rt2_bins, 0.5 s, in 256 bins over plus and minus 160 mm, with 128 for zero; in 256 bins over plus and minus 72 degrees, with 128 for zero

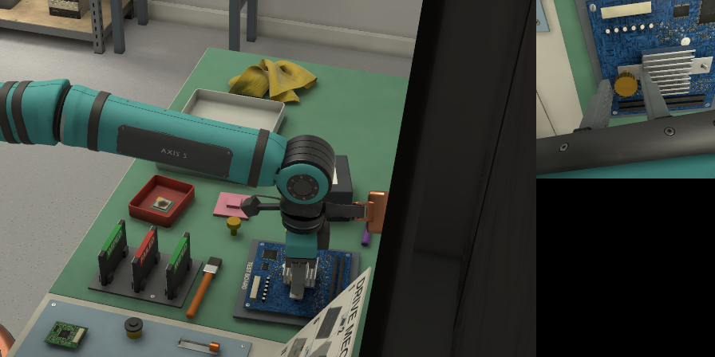R 854 123 65, 0 0 -100, -26 97 0, 34. Camera 1079 -896 1056, -21 77 -60, 96 29 3

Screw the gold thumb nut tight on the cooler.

0 128 128 126 128 128 202 177
